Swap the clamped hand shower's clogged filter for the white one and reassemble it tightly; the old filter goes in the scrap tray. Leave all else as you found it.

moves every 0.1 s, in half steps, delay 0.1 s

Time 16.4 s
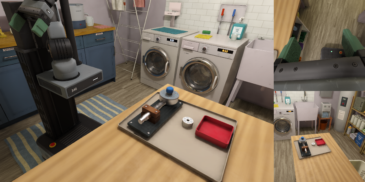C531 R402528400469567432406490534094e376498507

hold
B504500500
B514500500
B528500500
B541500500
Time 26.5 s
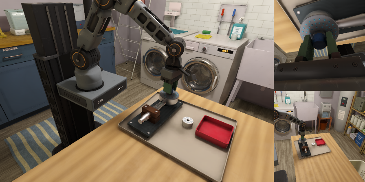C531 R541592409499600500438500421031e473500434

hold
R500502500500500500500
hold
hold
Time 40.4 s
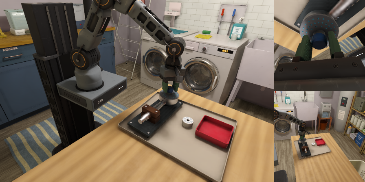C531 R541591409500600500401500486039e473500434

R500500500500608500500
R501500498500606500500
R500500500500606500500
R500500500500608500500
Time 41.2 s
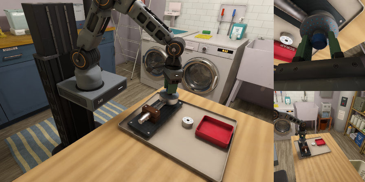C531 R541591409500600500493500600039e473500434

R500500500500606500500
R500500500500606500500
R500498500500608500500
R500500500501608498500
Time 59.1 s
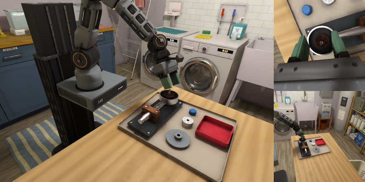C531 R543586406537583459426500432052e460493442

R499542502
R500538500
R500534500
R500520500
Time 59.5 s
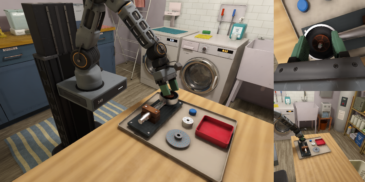C531 R543594406538583459426500432052e465495441

R499506502
hold
R498500499501500498486
hold
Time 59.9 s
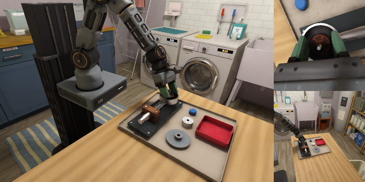C531 R543597406538583459426500432052e467496441

hold
hold
hold
hold
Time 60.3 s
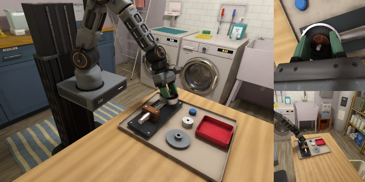C531 R543597406538583459426501432043e467496440

hold
R500500500500500500493
R500500500500500500504
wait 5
R500488500
R500478500
R500476500
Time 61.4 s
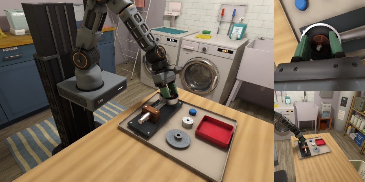C531 R543597406538583459426500432043e466496441

hold
hold
hold
R500480500
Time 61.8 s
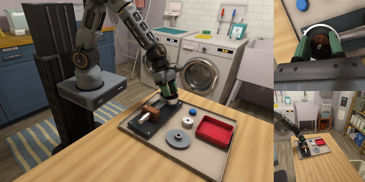C531 R543595406538583459426500432043e465496441

R500470500
R499474502
hold
R496482505
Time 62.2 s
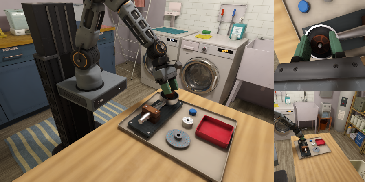C531 R543592406538583459426500432043e463495441

R496484505
hold
hold
R499486502
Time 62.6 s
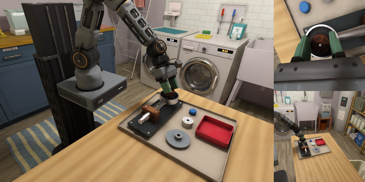C531 R543591406538583459426501432043e462494442

R497476500
R497470500498500499500
R499468502
R499474502
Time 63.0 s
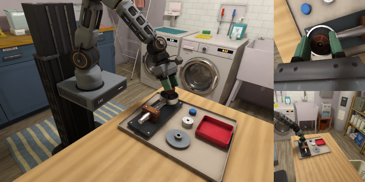C531 R543586406538583459427500432043e460494442

R500476500
R497474500
R497478500
R500492500
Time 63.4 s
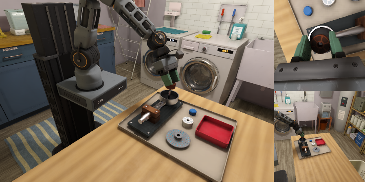C531 R543582406538583459427501432043e457492443

R501506498
hold
hold
R514500483500502500500
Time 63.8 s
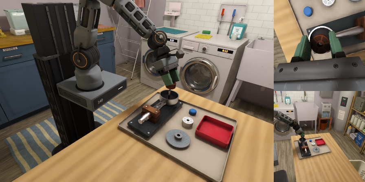C531 R543581406538583459427500432043e457492443

R532500464500504500500
R550500442500506500500
R558500429500506500500
R564500421498508499500
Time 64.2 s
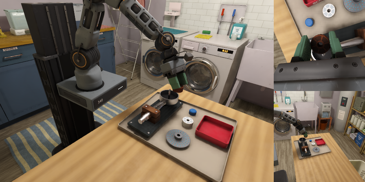C531 R551581397537583458424500435043e463495440

R568500419498508499500
R568500419498508499500
R568502419498510499500
R567510421498510499500
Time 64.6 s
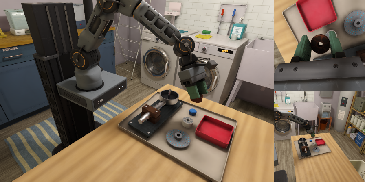C531 R566581379534583456420500439043e477503431

R563526425500508500500
R548552441500506500500
R532570461
R515564481
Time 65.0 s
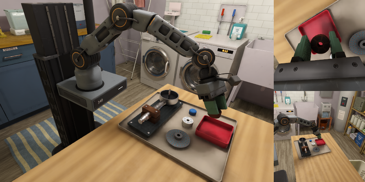C531 R579589365531583455417500444043e490517422

R505546494
R500524500
hold
hold
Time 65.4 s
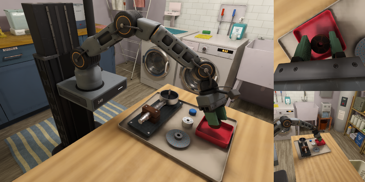C531 R580598364532583454417500444043e494523420

hold
R508512496
R515524491
R512536492
R503538497
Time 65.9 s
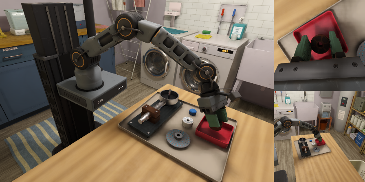C531 R582600363531583454417500444043e496526419

R500530500
R500520500
R500510500
R499504502
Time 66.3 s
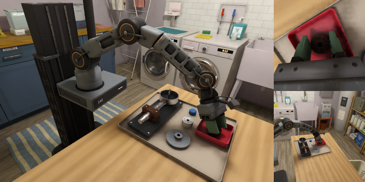C531 R582607362532583454417500444043e498530418

hold
hold
R500502500
R500500500500500500516
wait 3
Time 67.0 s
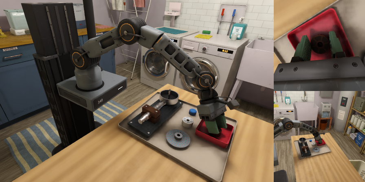C531 R582607362532583454417501444045e498530418

hold
hold
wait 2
R500484500
R500464500
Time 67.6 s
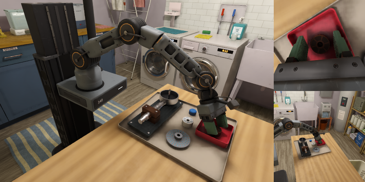C531 R582607362532583454417501444059e498530418

R497442500
R489430504500500500504
R466434519499496502500
R445450533500492503500
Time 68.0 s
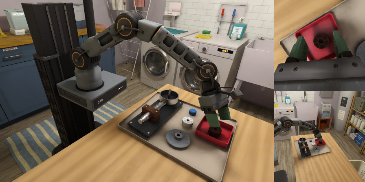C531 R581596363532583454417501444059e495524419

R430472541503490503500
R423494543503490503500
R432520540502490501500
R448538532502492501500
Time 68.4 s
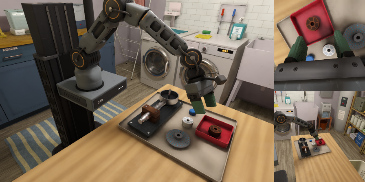C531 R567589371534584457421500438063e483509425

R469542519
R488534508502498501500
R499520502
R500508500
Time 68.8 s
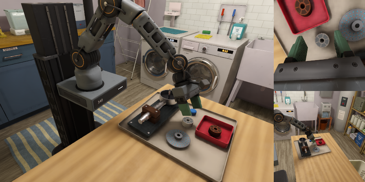C531 R559597376535584459424500435063e480507426

hold
hold
R501512498
R501526498
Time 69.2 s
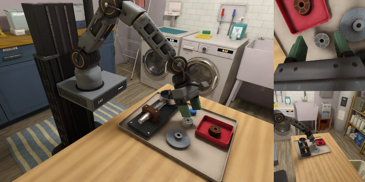C531 R559598375535584459424500435063e480507426

R501536498
R500538500
R500534500
R498528499
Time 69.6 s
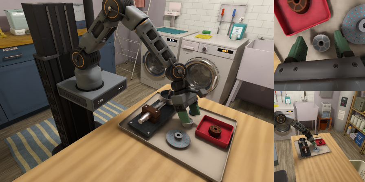C531 R559606375535584459424500435063e483510424

R498516499
hold
hold
R500498500500500500473
hold
